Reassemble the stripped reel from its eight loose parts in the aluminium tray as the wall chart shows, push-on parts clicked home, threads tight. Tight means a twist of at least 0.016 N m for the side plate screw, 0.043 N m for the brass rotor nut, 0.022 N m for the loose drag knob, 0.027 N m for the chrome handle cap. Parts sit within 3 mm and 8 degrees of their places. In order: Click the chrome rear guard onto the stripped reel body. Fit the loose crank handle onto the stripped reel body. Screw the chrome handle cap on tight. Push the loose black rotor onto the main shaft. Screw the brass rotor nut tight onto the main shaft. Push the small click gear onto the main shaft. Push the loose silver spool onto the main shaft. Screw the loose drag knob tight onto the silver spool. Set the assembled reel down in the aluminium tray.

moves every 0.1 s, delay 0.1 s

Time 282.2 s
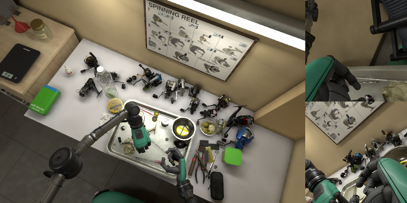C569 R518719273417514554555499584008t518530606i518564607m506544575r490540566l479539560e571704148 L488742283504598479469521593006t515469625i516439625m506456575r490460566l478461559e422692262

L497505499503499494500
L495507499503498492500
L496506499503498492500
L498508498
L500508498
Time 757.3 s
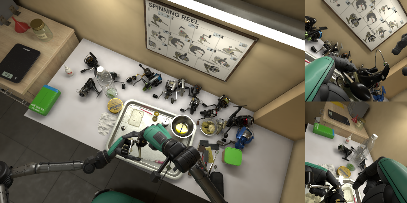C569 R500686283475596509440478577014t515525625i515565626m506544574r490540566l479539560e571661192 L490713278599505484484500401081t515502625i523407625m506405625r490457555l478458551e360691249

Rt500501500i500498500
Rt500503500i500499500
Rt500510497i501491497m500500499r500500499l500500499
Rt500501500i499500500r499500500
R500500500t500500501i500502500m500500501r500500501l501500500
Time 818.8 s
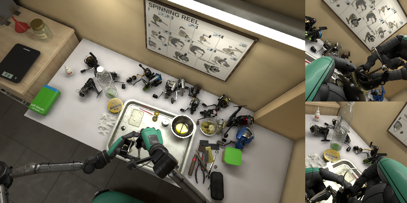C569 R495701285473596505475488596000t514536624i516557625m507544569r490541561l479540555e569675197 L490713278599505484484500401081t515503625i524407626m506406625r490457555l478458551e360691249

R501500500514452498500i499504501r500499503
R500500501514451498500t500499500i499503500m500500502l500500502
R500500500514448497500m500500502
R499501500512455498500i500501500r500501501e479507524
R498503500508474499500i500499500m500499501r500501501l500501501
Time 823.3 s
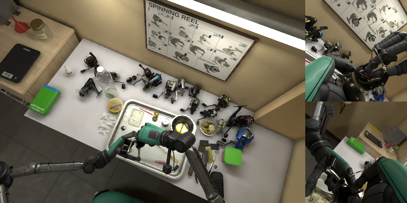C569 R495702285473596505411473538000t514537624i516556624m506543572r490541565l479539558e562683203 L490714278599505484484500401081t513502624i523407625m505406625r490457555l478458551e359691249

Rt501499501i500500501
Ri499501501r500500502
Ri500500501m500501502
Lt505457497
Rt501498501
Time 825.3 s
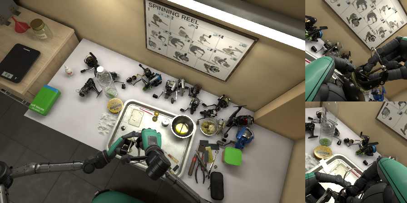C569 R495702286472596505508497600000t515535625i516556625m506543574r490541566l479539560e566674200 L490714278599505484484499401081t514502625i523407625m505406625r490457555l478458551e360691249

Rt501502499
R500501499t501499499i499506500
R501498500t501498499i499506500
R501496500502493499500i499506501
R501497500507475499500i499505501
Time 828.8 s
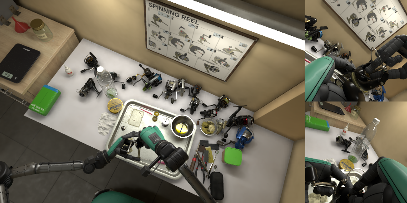C569 R495702286472596505452481586000t513539624i516552626m506545563r490543556l478541551e569678196 L490713278599505484484499401081t514503625i522407625m505406625r490457555l478458551e359692249

R498503498495515500500
R498503499491530500500e500487502
R497503499490538501500
R497502499491536502500
R497503498494523501500
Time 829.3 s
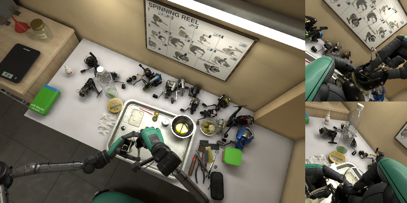C569 R495702286473596505488491599000t514539624i516552626m506545562r490543556l478542551e568673198 L489713278599505485485500401081t514502625i522407625m505406625r490457555l478458551e359691248

R497502499497510500500
hold
hold
R497503498
R497502498t504505499i501495499
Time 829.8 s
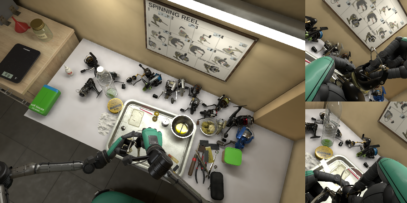C569 R495702286473596505502495600000t514540624i516552626m506545562r490543556l478542551e567673199 L489713279599505485485500401081t515502625i522407625m505406625r490457555l478458551e359691248

R497500498t499500500i500501500
R498498498t500499500
R498497499t501499500i500502500
R500492499503490500500t502498500i500502500
R503484498508472499500t502498500i499504500
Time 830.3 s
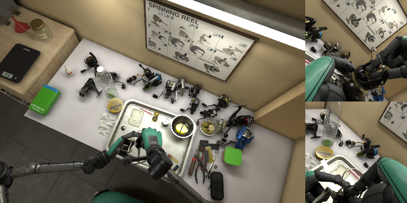C569 R495701286473596505501495600000t512537624i517553626m506545562r490543556l478542551e567673199 L490713278599505484484500401081t515503625i523407625m505406625r490457555l478458551e360691249

R507476497512458498500t503494499i499511499m500499504r500499504l500499503
R510471497513452498500t502493499i498514498m500498507
R510469497513451498500t501496500i499510498m500499508r500498507l501498506
R507476498511462499500t500501501i499502500l500499504
R503487499i500497501m500501503r500500503l500500502
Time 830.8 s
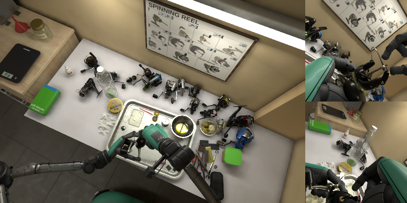C569 R499688284474596505435478573009t515530624i515565624m507544570r490541562l479540555e568675198 L490713278599505484484500401081t515503625i523407625m506406625r490457555l478458551e360691249

R501497499502495500500m500500502r500500502l500500502
Rm500500502r500500502
Rm500500502
R500499500l500500501
Rt500494501i500508502m499500506r500500501
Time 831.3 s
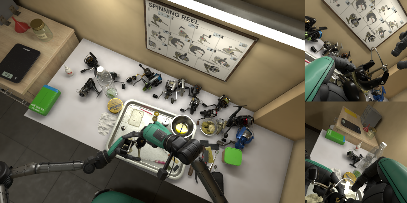C569 R499687284473596506428476565005t515533625i515561625m507544573r490541565l478539558e567675198 L490713278599505484484500401081t515503625i523407625m506406625r490457555l478458551e360691249

Rt500480502i500521503m499502522
Rt500466501i503533501m498524544
Rt501463498i505532498m499556545l501500501
Rt501473496i506524496m500550528
Ri506513497m502538507
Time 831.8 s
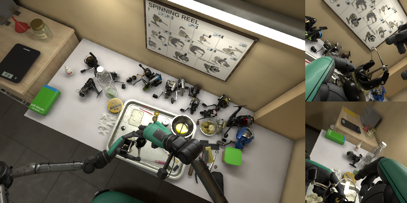C569 R499687284473596506428476566077t515496625i519598627m504580624r490541566l479539559e567675198 L490713278599505484484500401081t515503625i523407625m506406625r490457555l478458551e360691249

Rm502517499
hold
Rt500503501i501496501m500496500
Rt500509501i500490501m500488500
R500500500t500511501i500488501m500488500
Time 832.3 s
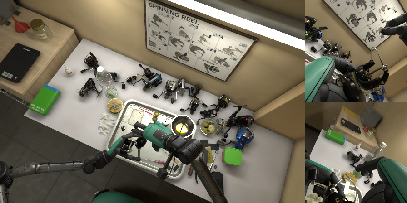C569 R499687284473596506428476566096t515489623i524602626m506602625r490541566l479539560e567675198 L490713278599505484484500401081t515503625i523407625m506406625r490457555l478458551e360691249

Rt500511500i500492499m500488500
Rt499512500i500492499m500488500
R500500499t500513500i500490500m500488500
Rt500514500i500488500m500488500 Lt502456496m499516498
Rt500512500i500488500m500488500
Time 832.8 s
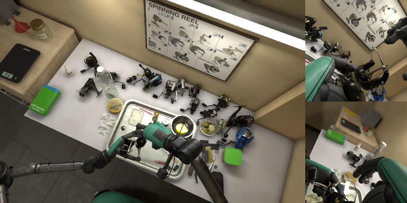C569 R499687284473596506428476566060t515509624i524585626m506582625r490541566l479539560e567675198 L490713278599505484484500401081t515503625i523407625m506406625r490457555l478458551e360691249

Rt500510500i500488500m500488500
Rt500509500i500488500m500488500
Rt500509500i500488500m500488500
Rt500510500i500487500m500495500
Rt500510500i500494500m500494500
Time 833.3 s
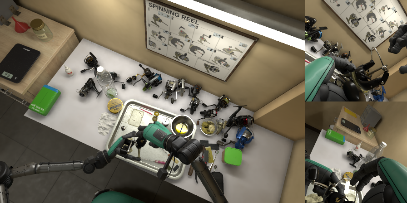C569 R499687284473596506428476566025t515524624i524566626m506563626r490541566l479539560e567675198 L490713278599505484484500401081t515502625i523407625m506405625r490457555l478458551e360691249

Rt500504500i500497500m500499500
Rt500503499i500497499m500495499r500500499l500500499
Rt500502500i500498500m500499500r500499500l500499500
Rt500502499m500499499
Rt500506499i499498499m500498499r500500499l500500499
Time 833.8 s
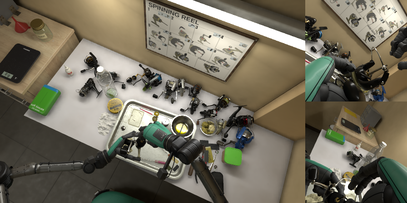C569 R499687284473596506428476566012t515532624i524559625m506559625r490540566l479539559e567675198 L490713278599505484484500401081t515502625i523407625m506405625r490457555l478458551e360691249

Rt499500500i500499500m500499500r500501500l500501500
Rt500503500i500498500m500498500
R500500500t501506498i500497499m500497499r500500497l500501498
Rt500500501i500501500m500501500r500500501l501500500
hold
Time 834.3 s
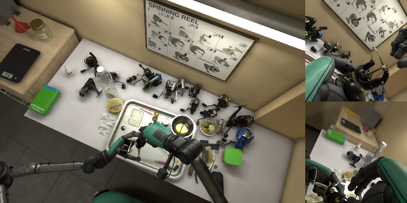C569 R499687284473596506428476566003t516538623i523556625m506556624r490541564l478540558e567675198 L490713278599505484484500401081t515502625i523407625m506405625r490457555l478458551e360691249

R499501499m500503501r500500502l500500501
Rl500500501
hold
R501500500 Lt504457497
hold
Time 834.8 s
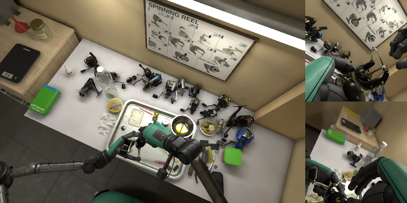C569 R499687284473596506428476566010t515534625i524559625m506559625r490541566l479539560e567675198 L490713278599505484484500401081t515502625i523407625m506405625r490457555l478458551e360691249

hold
hold
R499500500
R499501500
hold
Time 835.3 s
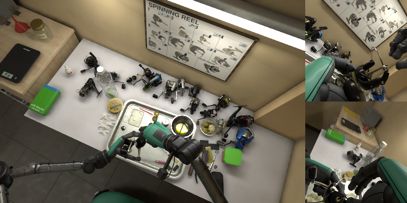C569 R499688284473596506428476566010t515534625i524559625m506559625r490541566l479539560e567675198 L490713278599505484484500401081t515502625i523407625m506406625r490457555l478458551e360691249

R500501499
hold
hold
hold
R500500500
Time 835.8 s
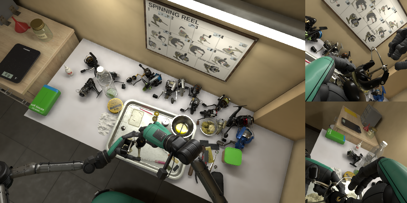C569 R499688284473596506428476566010t515534625i524559625m506559625r490541566l479539560e568676198 L490713278599505484484500401081t515502625i523407625m506406625r490457555l478458551e360691249

hold
R500501500
hold
hold
R500500499
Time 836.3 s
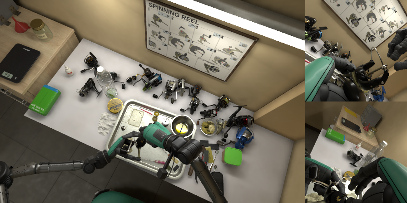C569 R499688284473596506428476566010t515534625i524559625m506559625r490541566l479539560e567676198 L490713278599505484484500401081t515502625i523407625m506406625r490457555l478458551e360691249

hold
hold
R500500500
R499502500e501498499
R498508500e501500499
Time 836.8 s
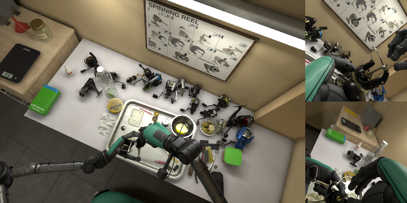C569 R499689284473596506428476566010t515534625i524559625m506559625r490541566l479539560e568676198 L490713278599505484484500401081t515502625i523407625m506406625r490457555l478458551e360691249

R496514500
R495517500
R495517501
R495517501
R495515501
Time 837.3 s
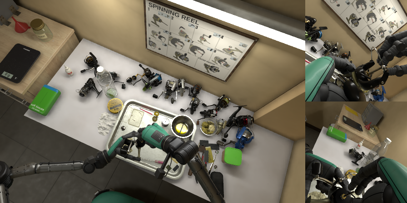C569 R498696285473596505428476566010t515534625i524559625m506559625r490541566l479539560e567679198 L490713278599505484484500401081t515502625i523407625m506406625r490457555l478458551e360691249

R496510500
hold
hold
hold
R499501499501499500500
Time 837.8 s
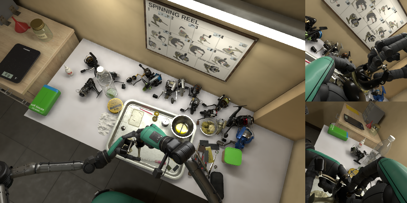C569 R496700285473596506428476566010t515534625i524559625m506559625r490541566l479539560e567680198 L490713278599505484484500401081t516502625i523407625m506406625r490457555l478458551e360691249

R498503499501497499500
R497505499501497498500 Lt502457497
R496505499501497498500
hold
hold
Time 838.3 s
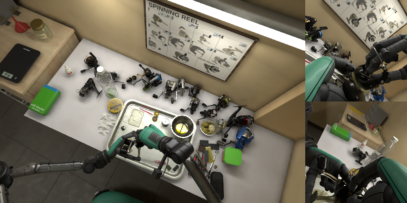C569 R495702285475597506425477562009t515534625i524559625m506558625r490541566l479539560e567681198 L490713279599505485484500401081t516502625i523407625m505406625r490457555l478458551e360691249

hold
Rt500507499i500495500m500496500
R500501500500500499500
Rt500502500i500495500m500496501
R499500500i500494500m500495500
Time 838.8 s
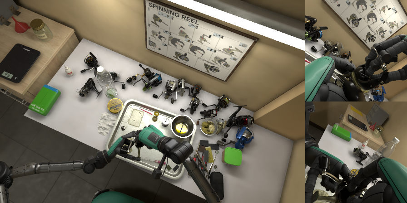C569 R495702285475597506425477562004t515536625i524555626m506555625r490541566l479539560e567681198 L490713278599505485485500401081t515502625i523407625m505406625r490457555l478458551e360691249

Rt500503499i500497500m500497500
Rt501511497i499497498m500498498r500500499l500500499
Rr500500498l500500498
Rr500500497l500500497
Rr500500497
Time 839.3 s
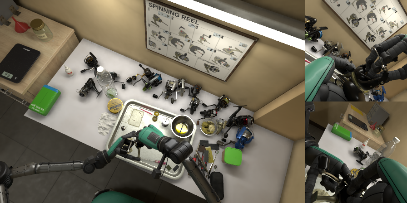C569 R495702285476597506425477562001t515536625i523551624m506554625r490541565l479540558e566680199 L490713279599505485485500401081t515502625i523407625m505405625r490457555l478458551e359691249

hold
Rl500500499
hold
Rr500501499
R499500500499502501500
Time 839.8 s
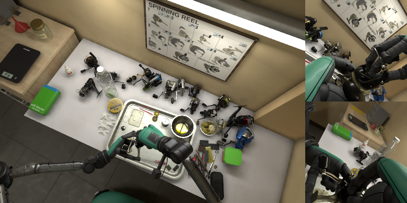C569 R495702285476597506425477562001t515536625i523552624m506555625r490540562l478540556e566680199 L489713279599505485485500401081t515502625i523407625m505405625r490457555l478458551e359691249

R499501500496515502500
R498501500493530502500
R498500499491538502500e508484492
R498500499491539503500
R498500499491539503500m500497499
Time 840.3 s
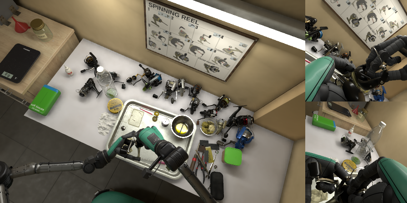C569 R495702285476597506455484588000t514541624i523551624m506554625r490541562l478540556e569675196 L490713278599505484484500401081t515502625i523407625m505405625r490457555l478458551e359691248

R498500500492537503500
R498500500495524501500
R499500500498510500500
R499500500499502500500
hold
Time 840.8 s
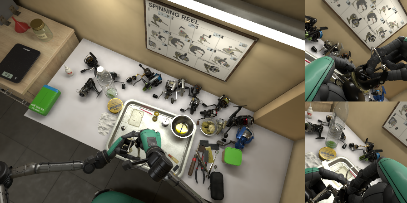C569 R495702285476597507495492600000t514541624i523551624m507554625r490541562l478540556e568674199 L489713279599505485485500401081t515502625i523407625m505406625r490457555l478458551e359691248

Lt501457497i501525500
R499501500498508501500
R498502500494522501500e492493512
R498502500491533502500
R498501500490538502500
